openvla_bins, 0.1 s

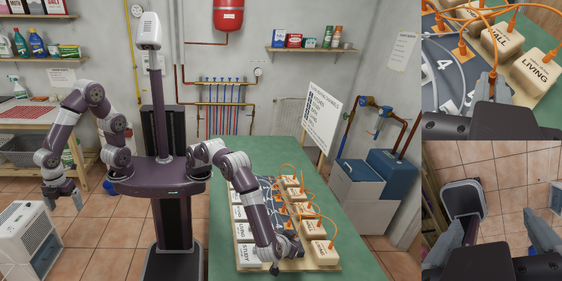R -563 258 912, -1 88 48, -100 -1 -2, 94. L 313 372 877, 61 19 77, 68 35 -64, 11. Base. Camera 823, 1 -88 -48

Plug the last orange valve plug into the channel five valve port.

128 128 128 128 128 128 255 128 129 129 128 128 128 0 128 128 128
